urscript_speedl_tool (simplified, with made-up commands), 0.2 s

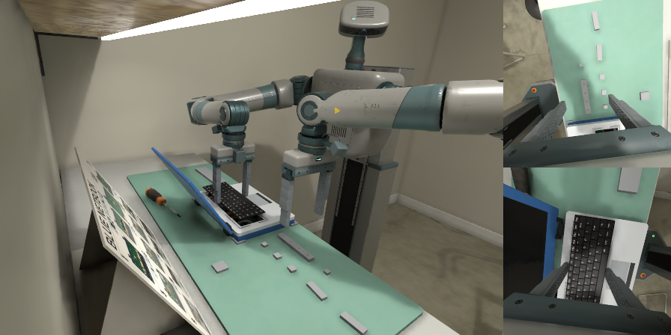R -41 394 825, 0 100 1, 83 -1 55, 89. L 145 342 626, -1 100 1, -83 0 -56, 103. Base. Camera 462, 2 34 94, 100 -6 0

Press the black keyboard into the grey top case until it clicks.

right: speedl(in_tool([-0.032, -0.007, 0.018, 0.00, 0.00, 0.00]), a=5)
right: rq_move(97)
left: speedl(in_tool([0.149, 0.020, -0.027, 0.00, 0.00, 0.00]), a=5)
left: rq_move(49)
set_base([0.000, 0.000, 0.00])
